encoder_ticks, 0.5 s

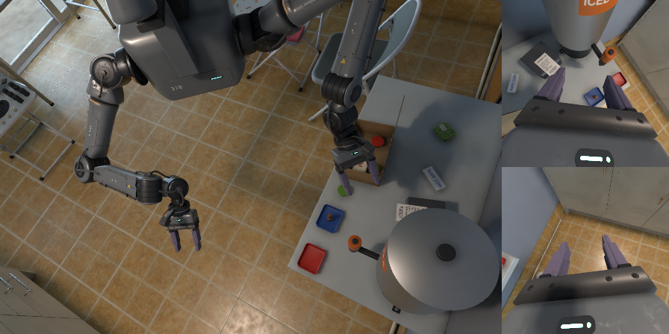R joints 43 37 -58 115 -64 -77 -49, 536 -153 158, 74 -9 -67, -12 -99 0, 60. L joints -16 125 0 130 -35 -23 -29, 491 414 294, 65 14 -75, 22 -98 1, 72. Torso joints 476. Base. Camera 845 258 1217, -46 -14 -88, 12 97 -22
2533,2473,1386,3354,1317,1172,1495,60,1861,3465,2050,3528,1654,1786,1717,72,476,0,0,2048

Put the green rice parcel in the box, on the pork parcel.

2531,2472,1388,3355,1315,1171,1495,60,2235,3503,1787,3530,1583,2016,1634,72,476,0,0,2048
